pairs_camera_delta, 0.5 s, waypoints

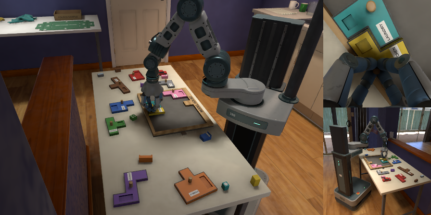R -49 2 1212, -3 83 56, 52 49 -70, 7, tips 0 -13 156, 12 0 157, 0 13 156, -15 0 157. Base. Camera 729, 3 -83 -56

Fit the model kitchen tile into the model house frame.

position x=-1 y=+9 z=+6 grip=-7 thumb thumb_x=+0 thumb_y=+9 thumb_z=-4 index index_x=-16 index_y=+0 index_z=-9 middle middle_x=+0 middle_y=-16 middle_z=-9 ring ring_x=+16 ring_y=+0 ring_z=-9 | base forward=+0 left=+0 turn_left=+0.0
